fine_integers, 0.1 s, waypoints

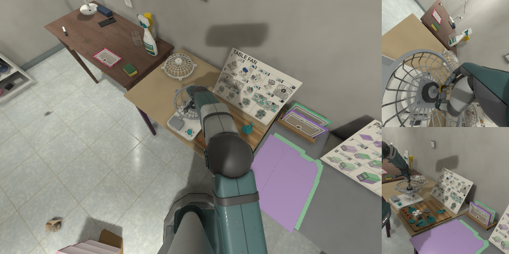R -36 736 166, 22 12 -97, -43 90 1, 9, tips 18 29 107, 18 63 108, 6 44 64. Base. Head 90 65. Camera -60 234 884, 0 42 -91, 100 0 0
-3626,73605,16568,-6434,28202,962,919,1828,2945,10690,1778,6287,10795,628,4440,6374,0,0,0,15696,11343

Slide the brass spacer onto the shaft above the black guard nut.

-3826,73605,16368,-6471,28233,866,0,1794,3266,10494,1872,5768,10625,626,4442,6364,-1,0,0,15655,11340
